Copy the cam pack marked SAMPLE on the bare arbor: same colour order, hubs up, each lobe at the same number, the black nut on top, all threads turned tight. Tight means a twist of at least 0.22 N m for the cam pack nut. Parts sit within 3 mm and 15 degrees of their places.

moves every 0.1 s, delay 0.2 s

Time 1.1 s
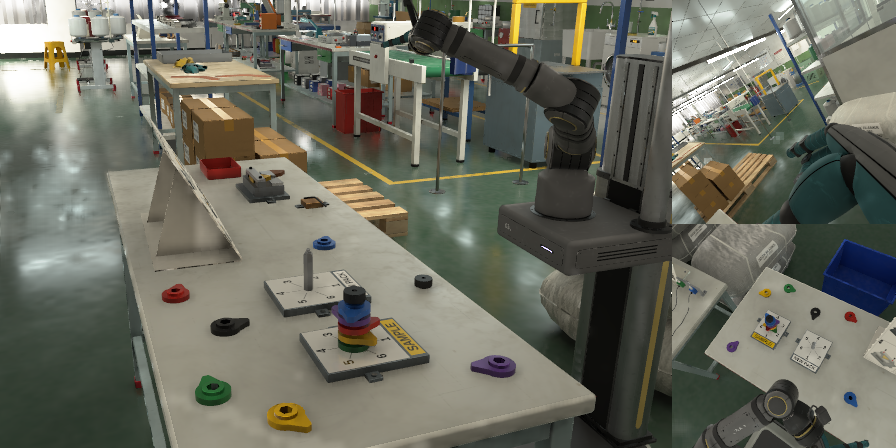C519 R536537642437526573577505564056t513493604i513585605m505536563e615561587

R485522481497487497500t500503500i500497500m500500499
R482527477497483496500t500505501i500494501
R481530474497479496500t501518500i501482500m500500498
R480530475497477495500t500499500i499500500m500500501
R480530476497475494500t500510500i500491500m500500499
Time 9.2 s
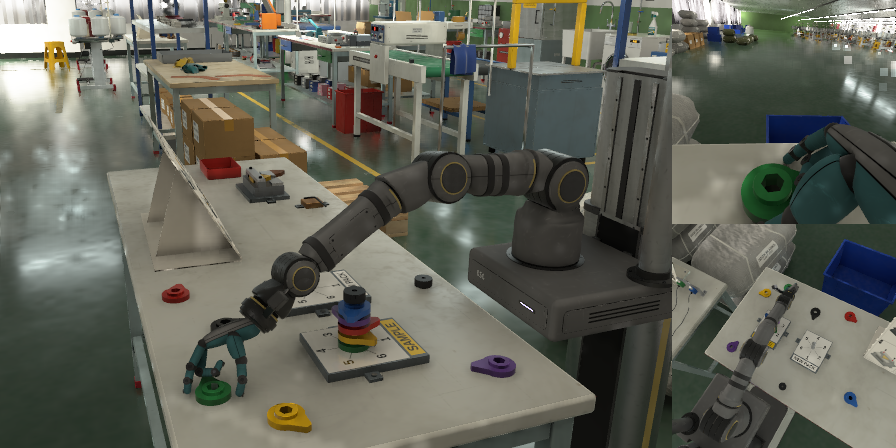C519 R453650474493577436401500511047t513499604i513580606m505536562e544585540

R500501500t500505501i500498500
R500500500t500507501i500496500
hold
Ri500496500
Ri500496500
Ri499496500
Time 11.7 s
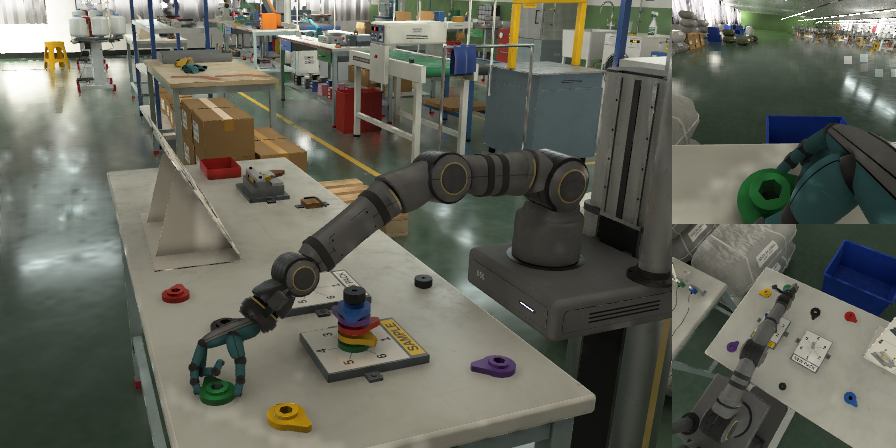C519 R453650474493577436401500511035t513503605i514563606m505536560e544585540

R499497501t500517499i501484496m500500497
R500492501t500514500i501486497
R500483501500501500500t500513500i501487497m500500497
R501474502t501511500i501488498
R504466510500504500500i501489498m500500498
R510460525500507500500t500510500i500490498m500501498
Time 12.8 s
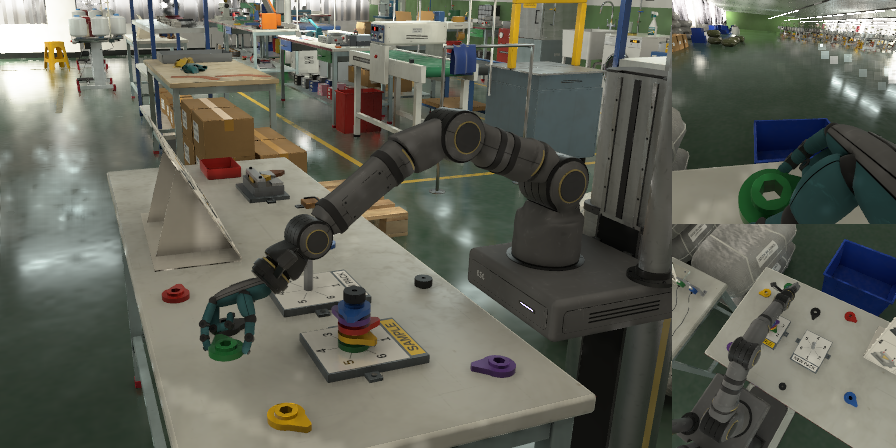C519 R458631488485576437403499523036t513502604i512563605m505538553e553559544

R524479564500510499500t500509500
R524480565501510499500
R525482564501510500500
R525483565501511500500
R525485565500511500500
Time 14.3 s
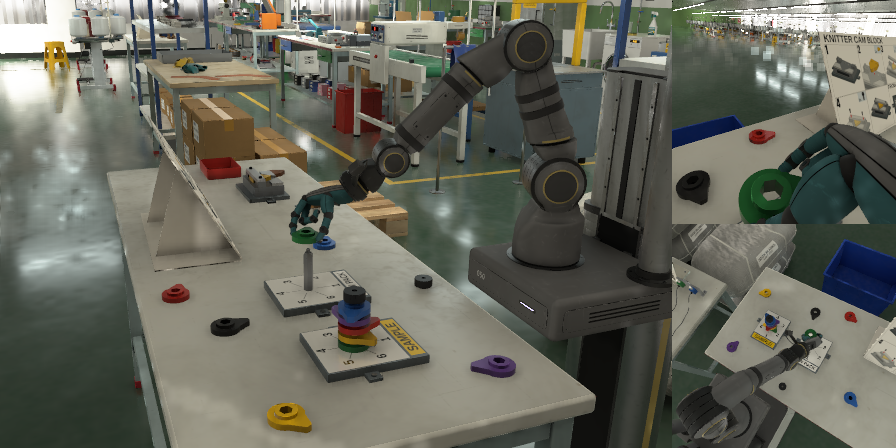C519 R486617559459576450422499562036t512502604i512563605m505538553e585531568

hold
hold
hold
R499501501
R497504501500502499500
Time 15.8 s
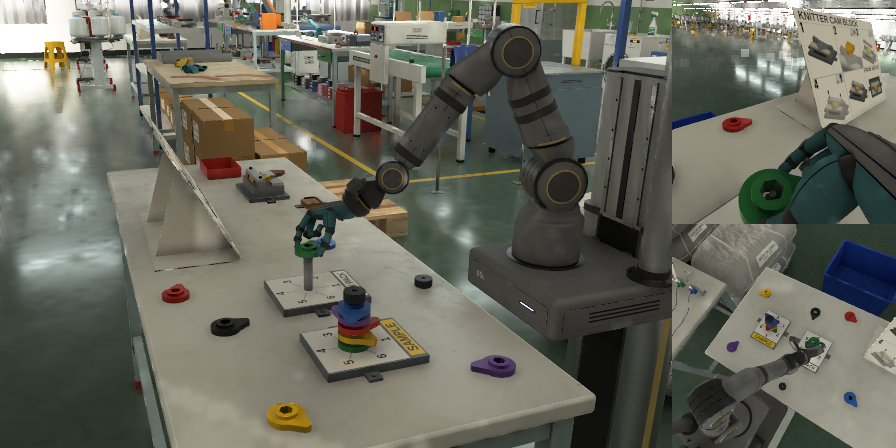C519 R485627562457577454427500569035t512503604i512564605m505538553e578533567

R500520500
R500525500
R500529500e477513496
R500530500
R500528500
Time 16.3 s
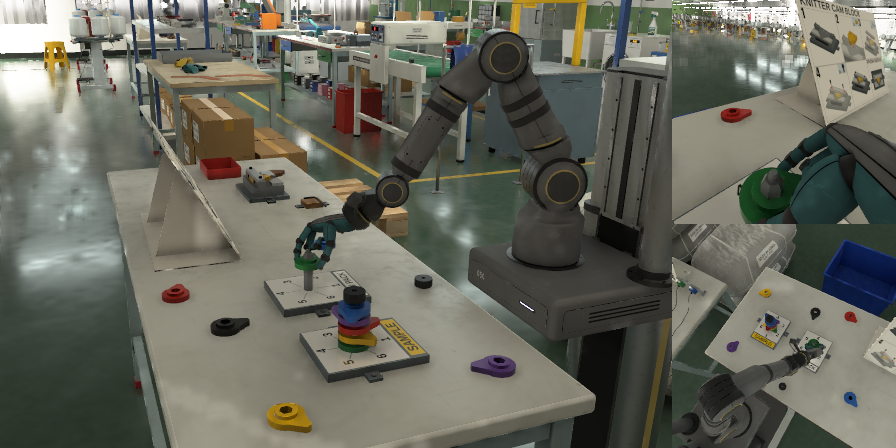C519 R485635562457578454427500568035t511503604i513564605m505538553e571537567

R500523500
R500519500t501507501i500491499
R500513500
R500509500
hold
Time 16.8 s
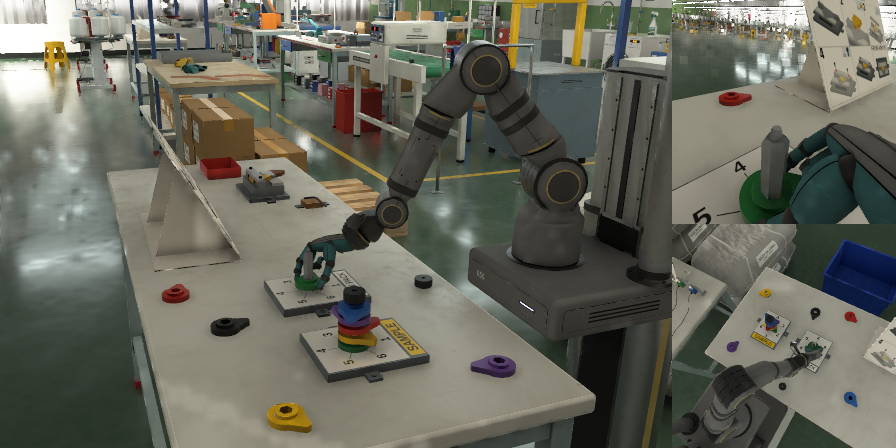C519 R485644562457577454427500568035t512503604i513564605m505538553e564541566

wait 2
Rt501506500i501493499
R499499499t500502500i500498500
Rt500499500i500501500
Rt500499500i500501500
Rt500498500i500501500
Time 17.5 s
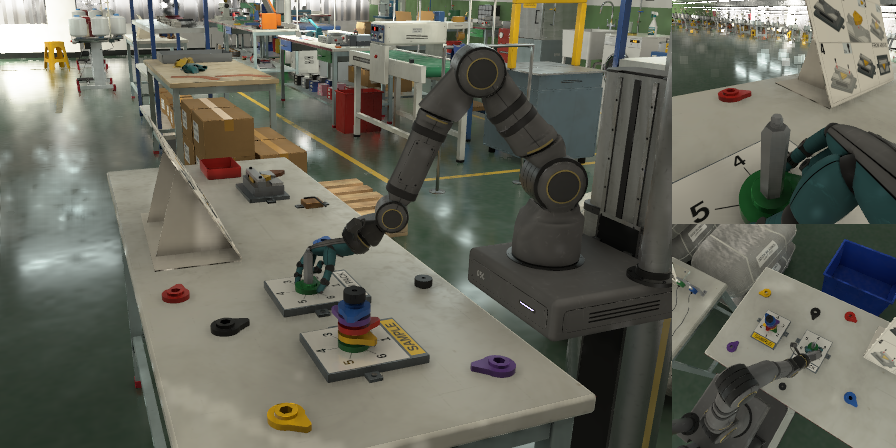C519 R485645562457577454427500568036t512502604i513565606m505538553e563542566

Rt500497500i500502500
Rt500494500i500507500m500500501
R500500501t500494500i500513500m500499505
Rt500497500m500500505
R501499501i500507500m500500505
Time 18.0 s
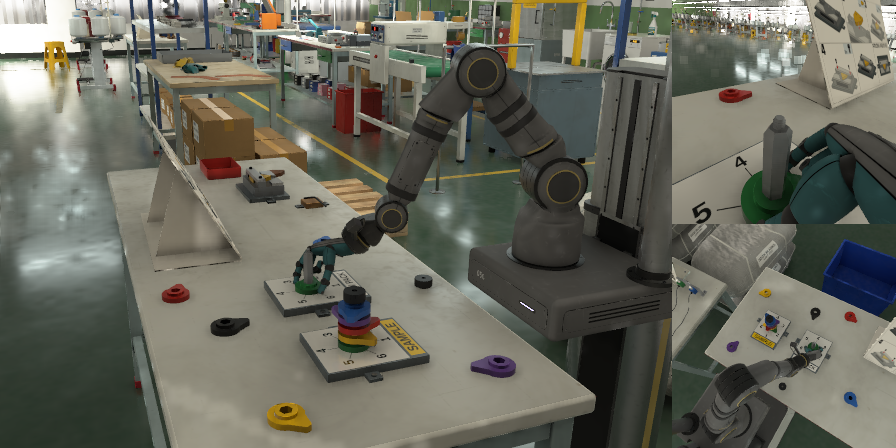C519 R485645562457577454427500568047t512496605i512573606m505537554e563542566

R502496503t501495499i500508499m500500505
R505491505i501508499
R508486509t501497499m500500503
R511481512
R513476515t500501500
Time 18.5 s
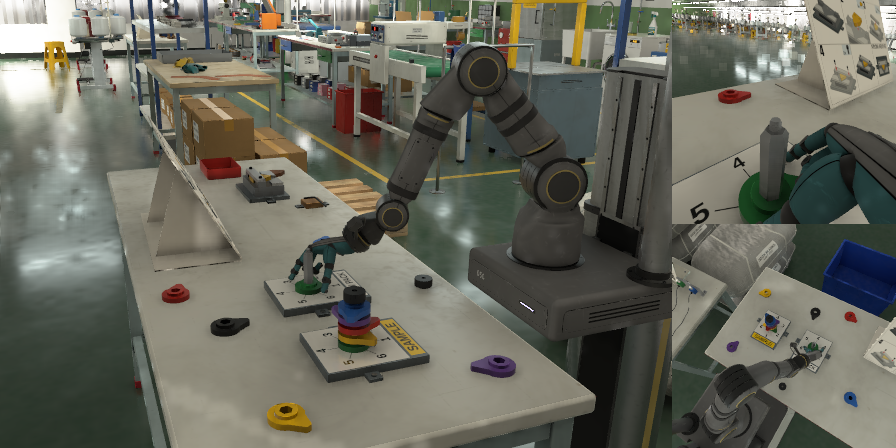C519 R486643563457577454427500569059t513491604i513587605m505537561e565540566

R514470515500499500500
R515460511i499500500
R515451502
R514448484499499500500
R511452466499499501500
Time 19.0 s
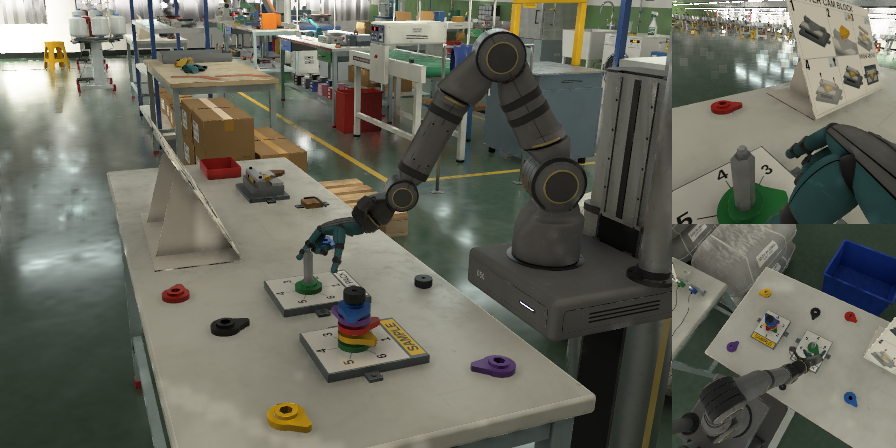C519 R491633568457577454427500568058t513492604i513587604m505537562e579533569

R508461449
R506471439499499501500
R504479433499498500500
R503486431499498500500
R502492430499498500500
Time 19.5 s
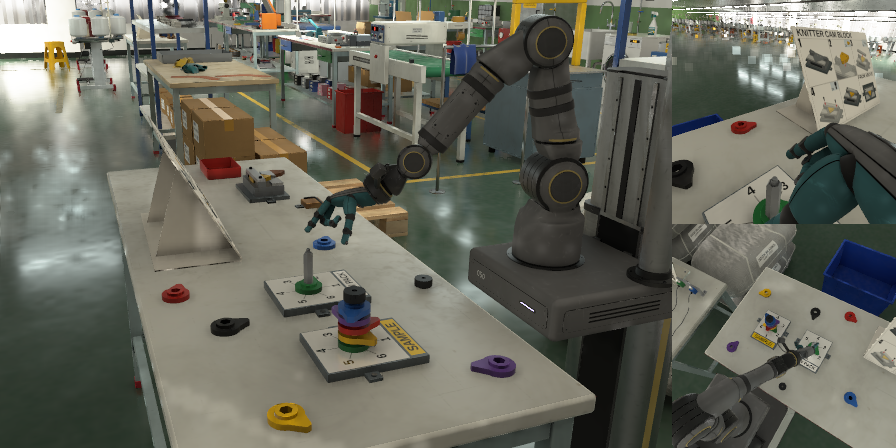C519 R495615550456576452426499567058t513492604i512587604m505537562e594529566

R502497429499499500500
R501500429
R501503429499499500500
R500506430498499501500
R499508431
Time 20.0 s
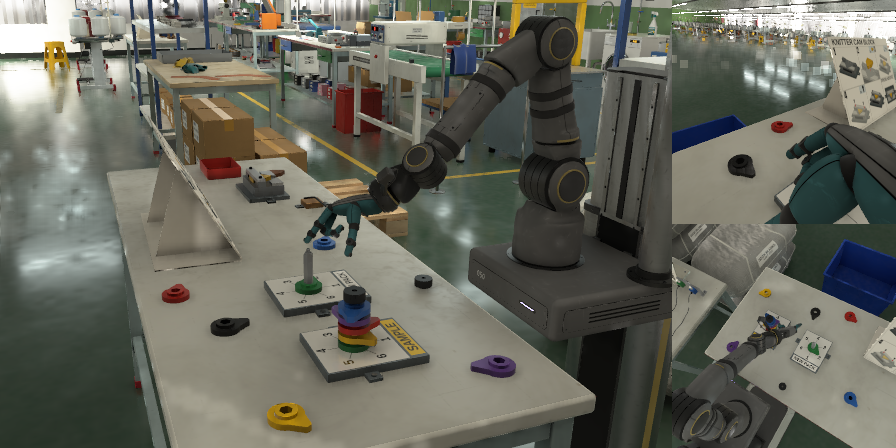C519 R496613525457576451425500566058t513492604i512587604m505537562e589530560

R498511431
R498514431499499501500
R498518432
R497522434499498501500
R496528436
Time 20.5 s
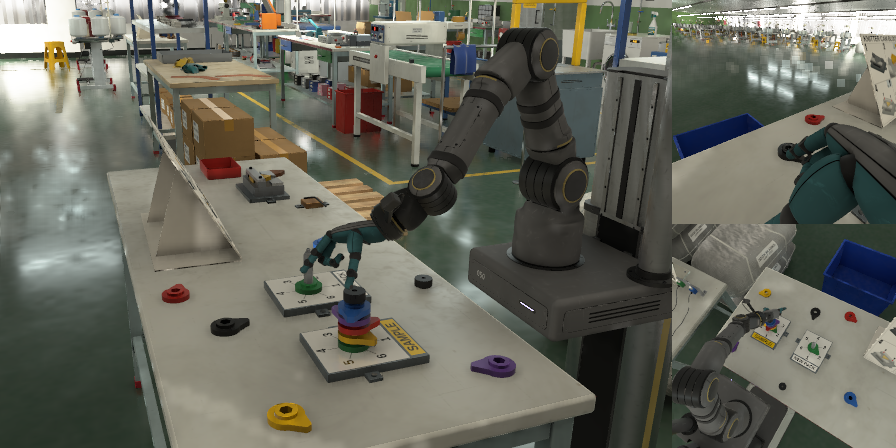C519 R495618494456575450424500565058t513492604i512587604m505537562e578536548

R495532440
R494536448498499501500
R493536458
R493533472
R494526483499499501500
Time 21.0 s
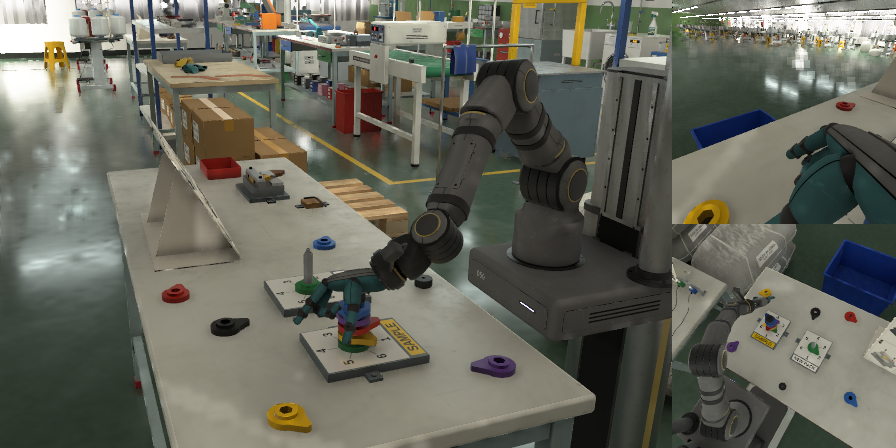C519 R493629473457574448423500564058t513492604i512587604m505537562e568550534

R496516492
R498508497
hold
hold
hold
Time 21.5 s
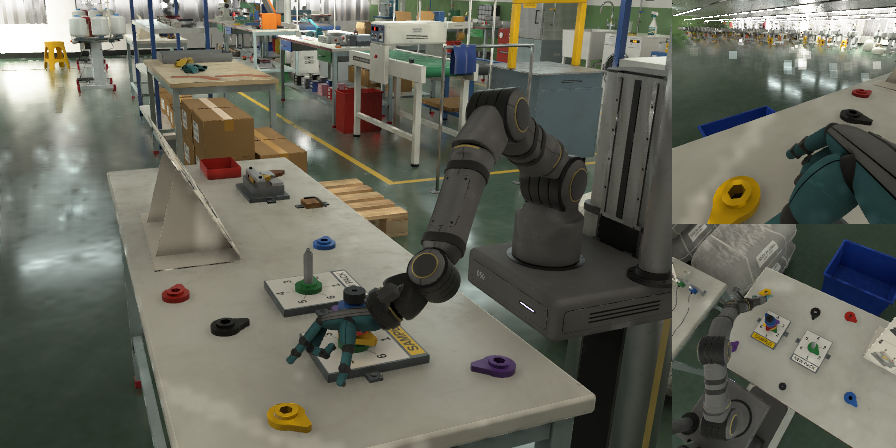C519 R492637466457573447423500563058t513492604i512587604m505537562e565557529

hold
hold
R499498501
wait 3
R499500500
R495503496
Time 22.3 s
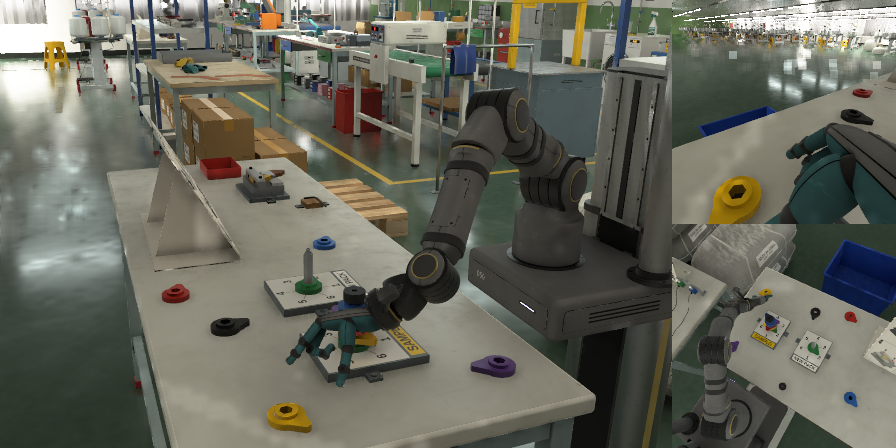C519 R492637467457573447423500563058t513492604i512587604m505537562e565557529

R490507490
R484513483500501500500
R481519479
R482523480500501500500
R486524484
R491522489
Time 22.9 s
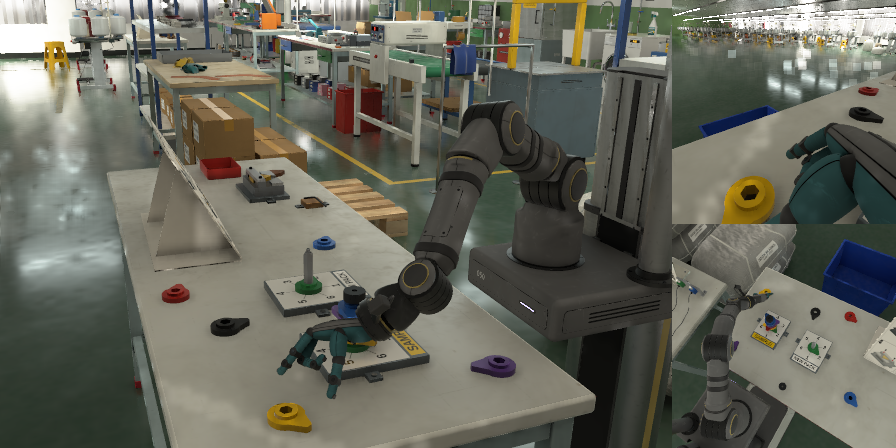C519 R486642460456573448423500564058t513492604i512587604m505537562e562566525

R494519494500500500500
R497514498
R498509500
hold
hold
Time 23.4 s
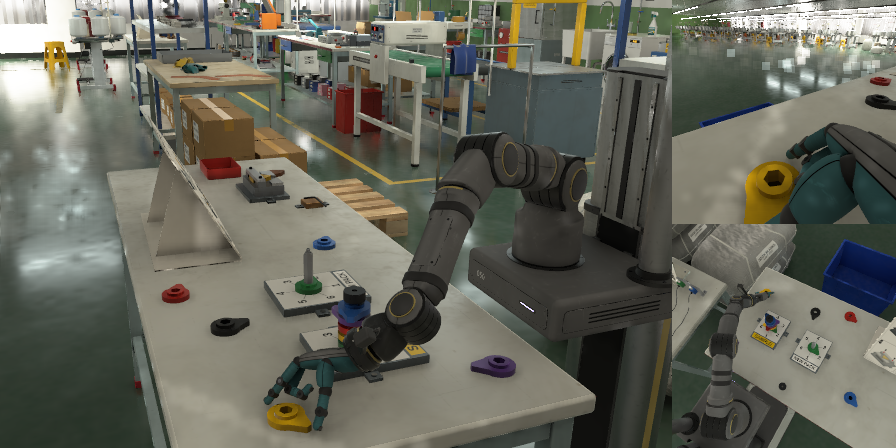C519 R484649457456573448424500564058t513492604i512587604m505537562e560574522

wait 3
R500500500t499508501i500495501
hold
Rt499508501i500494501
R500500500t499506500i500495500
Rt499505500i500495500
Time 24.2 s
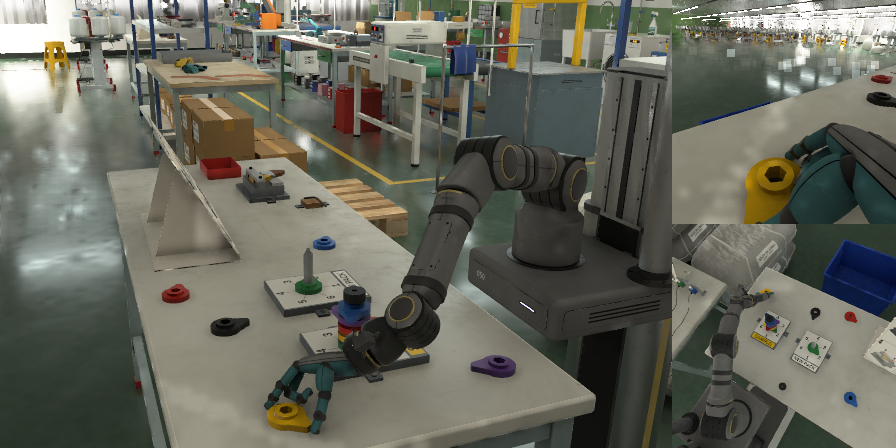C519 R484650457456573448423500564050t514497604i513583605m505537562e560575522

Rt499501500i500499500
Rt499505501i500496501
Rt499509501i500492502m500500497
hold
Rt499509501i500491501
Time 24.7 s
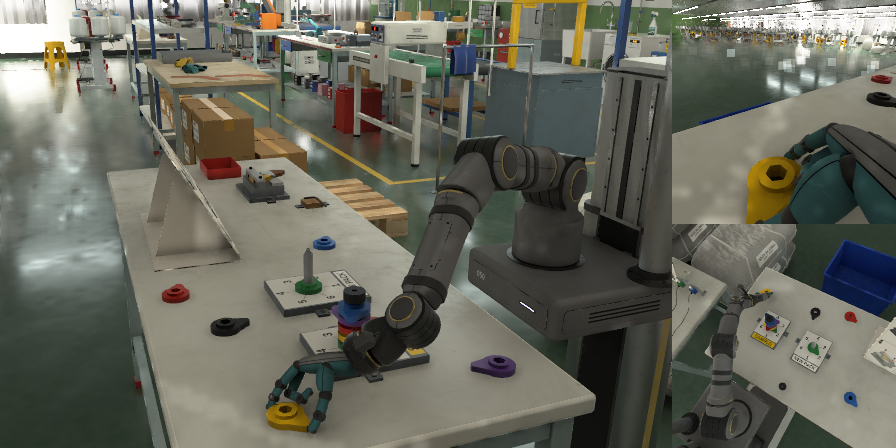C519 R484650457456573448423500564047t514500605i513581606m505537562e560575522

Rm500500497
hold
Rm500500497
hold
R500498501m500500498
R500494501
R500485501m500500498
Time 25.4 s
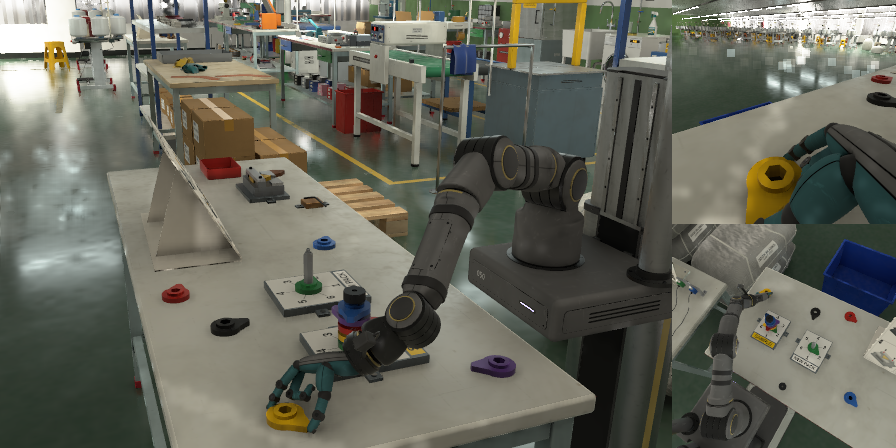C519 R484650457456573448423500564046t514500605i513580606m505537556e560575522

R499475501
R500462505
R502450512m500501498
R505444522
R508444534
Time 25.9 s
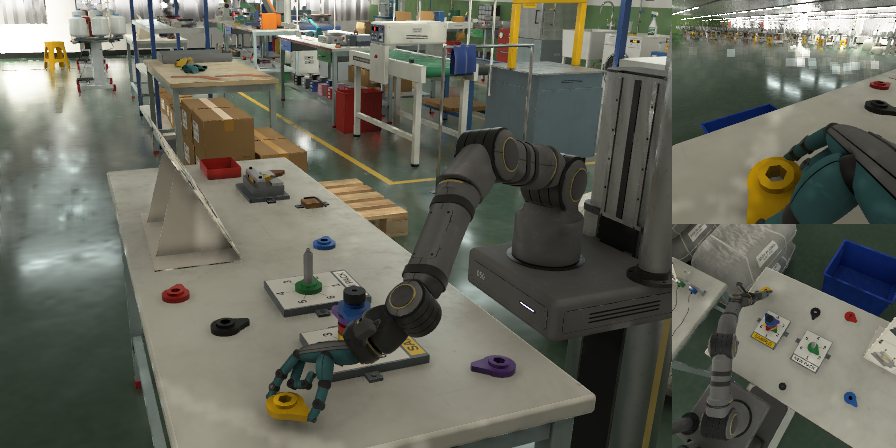C519 R484640458456573448424500564046t513500605i513580606m505537553e561568525

R511450545
R513457554
R515466560
R516473564t501509501
R516479566500499499500
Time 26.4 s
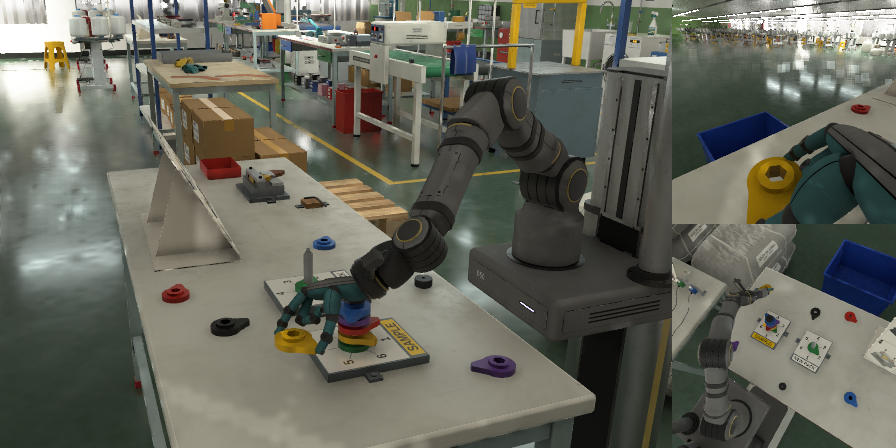C519 R488621474456573448423500564046t513500605i513580606m505538552e568547539

R516484568
R516489566
R515492562
R513495552
R510497541
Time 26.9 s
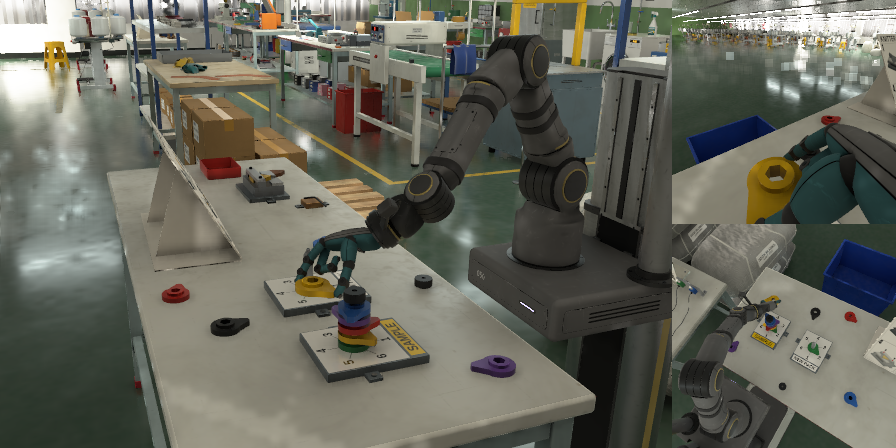C519 R495614500457573447423500563046t513500605i513580606m505538552e581534553

R507499528
hold
R501500507
hold
hold
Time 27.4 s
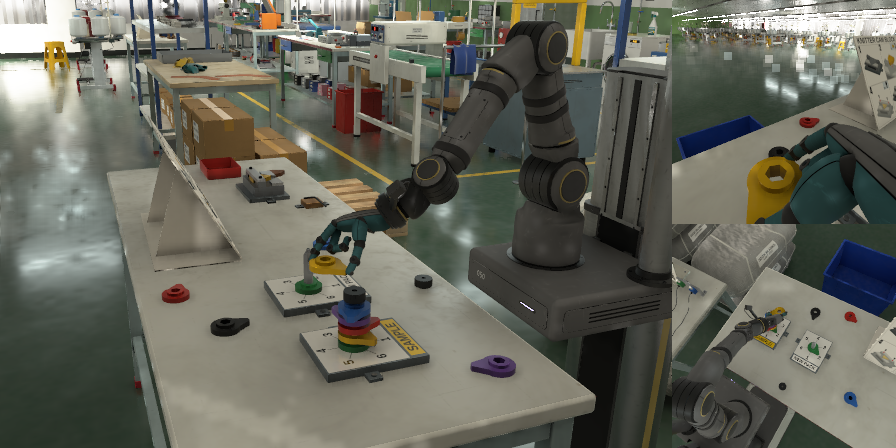C519 R498613511457573447423500563046t513500605i513580606m505538552e587531558

Rt502508500
hold
hold
hold
hold
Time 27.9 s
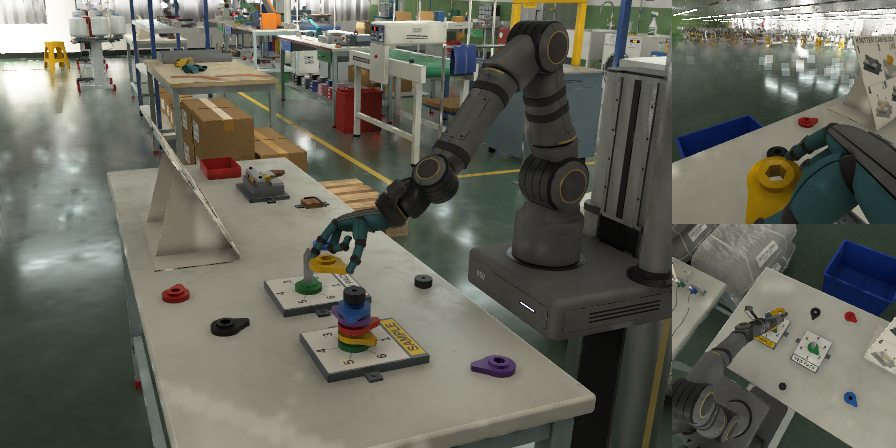C519 R498613511457573447423500564046t515500605i513580606m505538552e587531558

R499500500
Rt499508501
hold
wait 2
B500497500
B498487500
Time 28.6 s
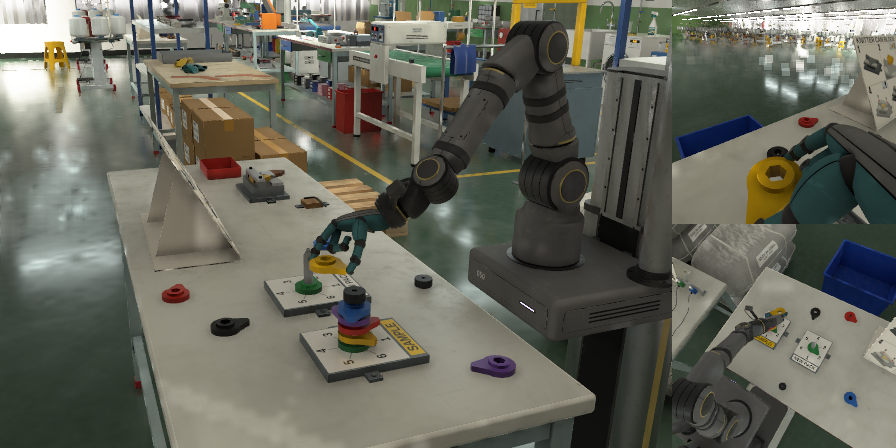C519 R498614511457573447423500564046t514500605i513580606m505538552e587531558

B495472500
B492458500
B491447501
B490439501
B489436501
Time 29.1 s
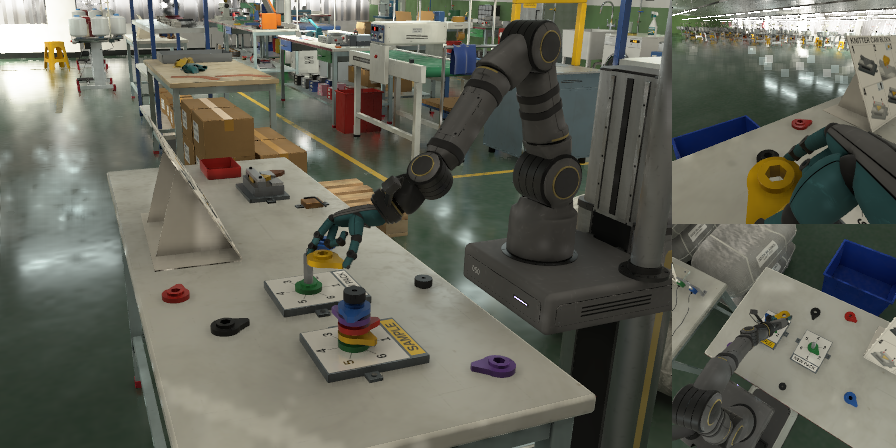C519 R495614526457573447423500563046t513500605i513580606m505538552e584531573

B489437500
B490442500
B492451500
B493463501
B496478501
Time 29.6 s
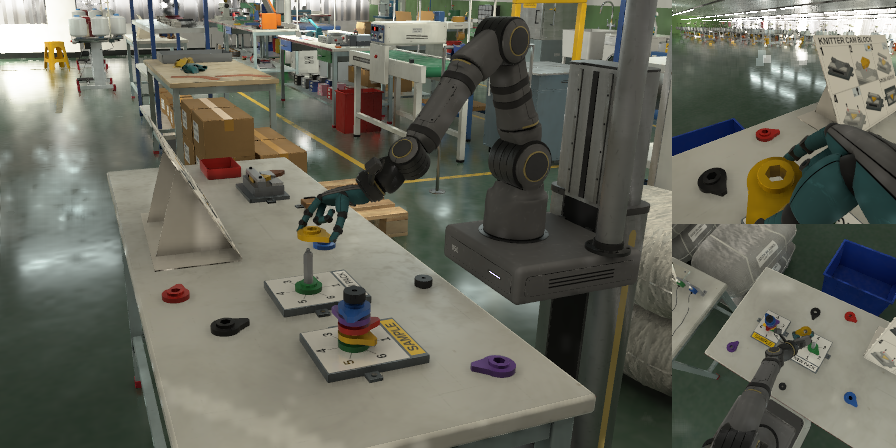C519 R490613553457573447423501563046t513500605i513580606m505538552e578531602

hold
hold
hold
hold
hold
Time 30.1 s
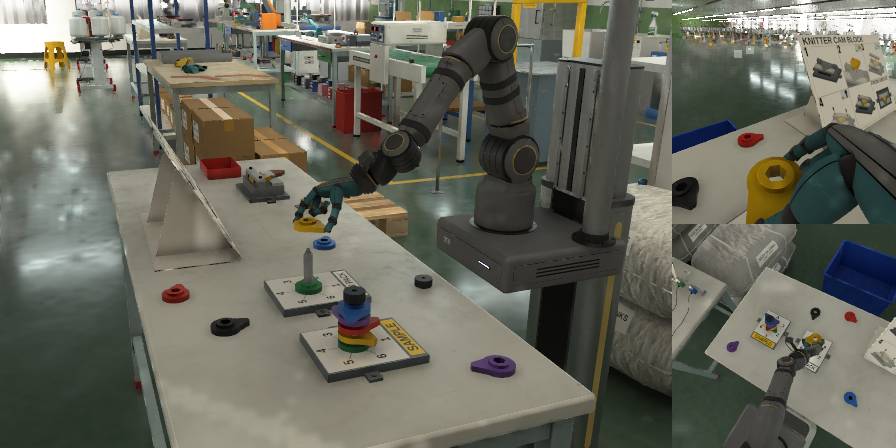C519 R488614560457573447422500563046t513500605i513580606m505538552e577531607

R500508501
R501517501499501501500
R501524501
R501525500
R500522500499501500500
